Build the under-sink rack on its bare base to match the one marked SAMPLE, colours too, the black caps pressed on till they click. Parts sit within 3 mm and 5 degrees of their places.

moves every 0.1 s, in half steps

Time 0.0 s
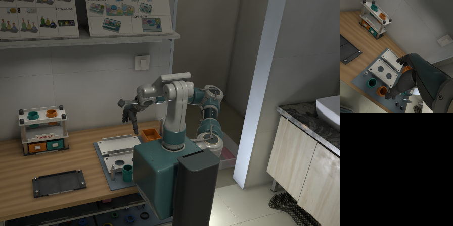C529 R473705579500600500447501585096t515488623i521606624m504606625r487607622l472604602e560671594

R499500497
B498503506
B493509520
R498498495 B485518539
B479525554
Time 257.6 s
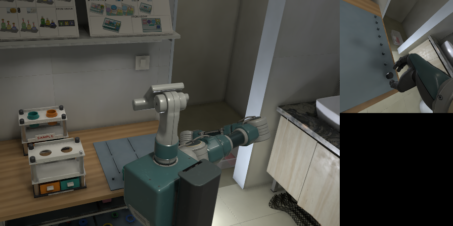C529 R543766603500600500530500596034t515523624i524572625m506571625r490540566l479539559e605682550

hold
hold
hold
R496510498
R494524498
R496532498
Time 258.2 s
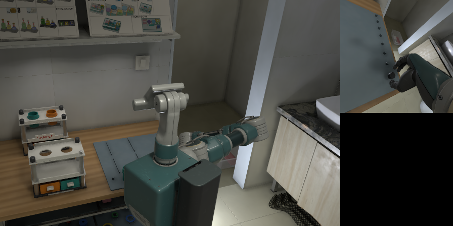C529 R542770603500600500529500596034t515523624i524572625m506571625r490540566l479539559e604682552

R499528497
R501516498
hold
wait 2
Rt500504500i500495500m500496500
hold
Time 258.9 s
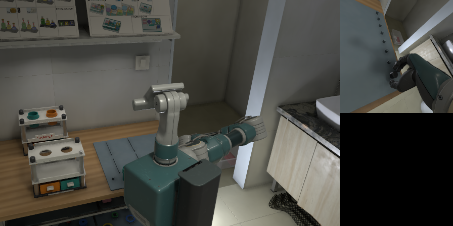C529 R542773603500600500530500596032t515523624i524571625m506570625r490540566l479539559e603683553

Ri500495500m500496500
Rt500503500i500495500m500496500
Ri500495500m500496500
Rt500503500i500495500m500496500
Rt499503500i499495500m500496500
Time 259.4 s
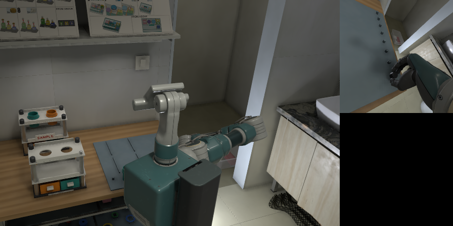C529 R542773603500600500530500596020t516528624i524562625m506563625r490540566l479539559e603683553

Rt499503500i499495500m500496500
Rt500499500i500494500m500495500
Rt501503499i500498499m500499499
Rt501508498i499498498m500499498r500500498l500500499
Rt501514497i499497498m500498498r500500497l501500497
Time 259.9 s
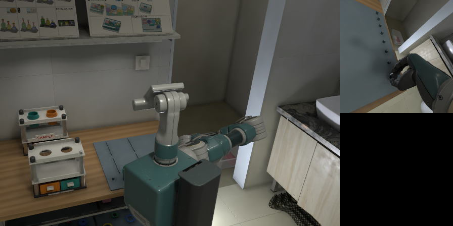C529 R543773603500600500530500596016t515529624i524559625m506561625r490540565l478539559e603683553

R499486497t501512497
R497460497i499494499m500495499r500500497l501501497
R482438490500496500500i499494498m500494498r500500497
R456430481500488500500t501509498l500500498
R429438472500480500500r500500497l500500498
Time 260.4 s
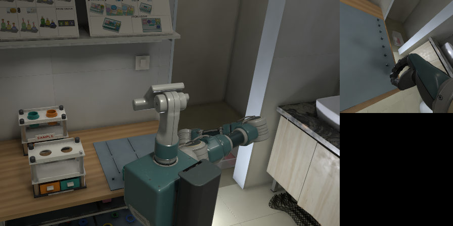C529 R539762602500600500526500596015t515531624i524559625m506561625r491540560l479540555e604682551

R411450464500476500500
R402458460500474500500r500501497l500501498
R400462460500474500500
R399462461500472500500
R401460462500472500500t502511497r499501499l500501499e441510551
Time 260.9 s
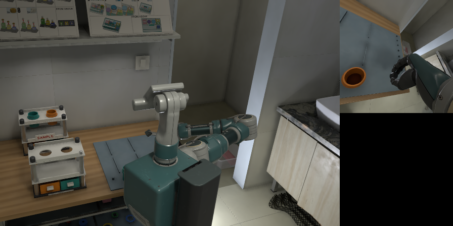C529 R514751593500600500504500600015t515530624i524559625m506561625r491541557l479541552e595686561

R400460460500474500500e437502551
R402460460500474500500
R402462459500472500500r500502499
R402460460500472500500
R400460460499474502500e418498539
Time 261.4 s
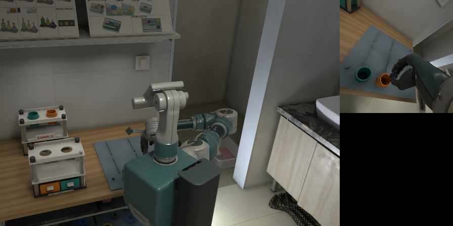C529 R489741583500600500479500598015t515530624i524559625m506561625r490543556l478541551e575687574

R400460460500474500500e411490536
R402460460500472500500e409486529
R402460460500472500500
R402460459499474502500
R402460459501474503500
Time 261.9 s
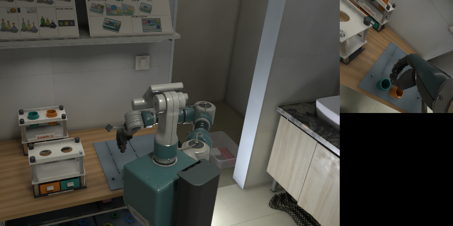C529 R463731574501600499457501590015t515530624i524559625m506561625r490543556l478541551e551684582

R402460459501472503500
R402460460500472500500
R402460460500474500500e410480497
R402460460500474500500e416474493
R404462459501474503500
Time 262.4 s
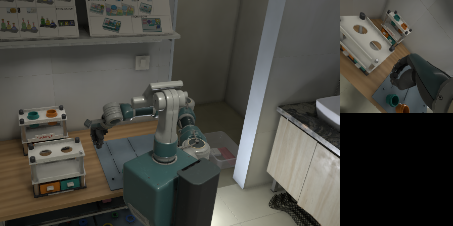C529 R437721564501600500437501577015t515530624i524559625m506561625r490543556l478541551e527679582

R412470462501476503500
R432484471499480502500
R461512484
R488522493500496500500
R499514497
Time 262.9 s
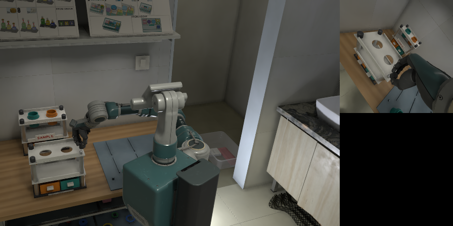C529 R422720559501600499426501568015t515530624i524559625m506561625r490543556l478541551e515679579

R500502496501500503500
R500500496
hold
hold
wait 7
R497506497501500498500
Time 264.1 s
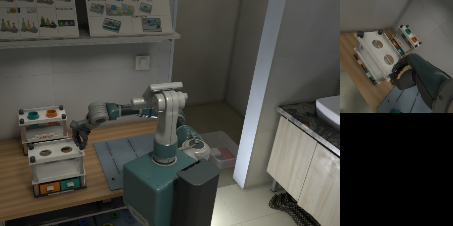C529 R422720559500600500426500568015t515530624i524559625m506561625r490543556l478541551e515680579

R493512497502500496500
R493516497
R494514498501500498500
R499514497
R501514498
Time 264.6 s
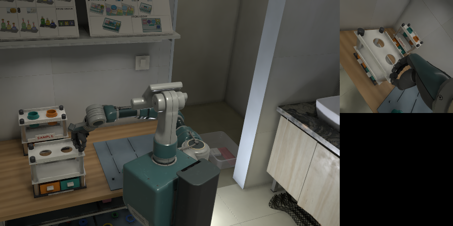C529 R421724559502600500426501568015t515530624i524559625m506561625r490543556l478541551e513681579

R502514496
R500514496
R499514497t502511497i499496499
R499512497
hold
